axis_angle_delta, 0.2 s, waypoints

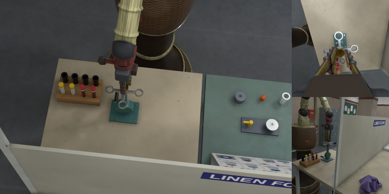R 569 139 249, 0 0 -100, 95 30 0, 28. Camera 1308 532 1908, -40 -16 -90, -45 89 4

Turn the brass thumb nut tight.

position: 0.0 0.0 0.0; rotation: 0.00 0.00 -1.00 28.3; gripper: 2.2
